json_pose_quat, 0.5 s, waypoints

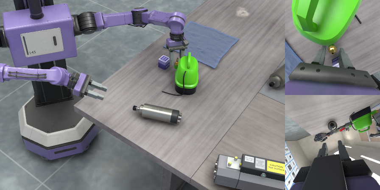R 576 206 862, 46 83 -30, -81 54 23, 36. L 431 621 831, 24 -2 -97, -9 -100 0, 42. Camera 1751 -13 2007, -68 23 -70, 31 95 2
{"right": {"position": [0.576, 0.206, 0.862], "rotation": [0.471, -0.322, 0.739, 0.358], "gripper": 0.036}, "left": {"position": [0.431, 0.621, 0.831], "rotation": [0.004, 0.991, -0.045, 0.123], "gripper": 0.042}}

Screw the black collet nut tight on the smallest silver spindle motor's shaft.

{"right": {"position": [0.576, 0.206, 0.861], "rotation": [0.471, -0.322, 0.738, 0.359]}, "left": {"position": [0.414, 0.621, 0.871], "rotation": [0.005, 0.991, -0.049, 0.123], "gripper": 0.044}}
